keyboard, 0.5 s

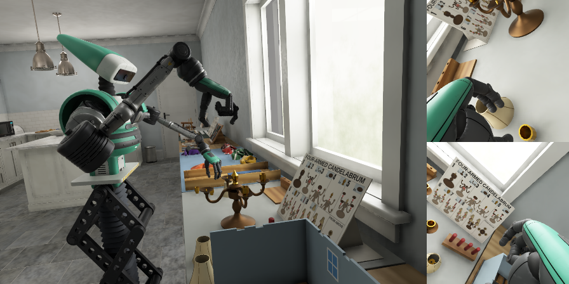R 12 75 799, -1 100 0, 98 1 21, 40, tips 15 9 117, 15 85 118, 6 43 74, -10 40 66, -22 39 59. L -38 429 1484, 0 100 0, -70 0 71, 42, tips 15 -18 124, 23 -75 126, 6 -76 126, -10 -40 66, -21 -39 60. Base. Camera 538, -1 16 99, 100 8 0

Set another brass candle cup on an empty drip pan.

L> a11 f38 w2 q2
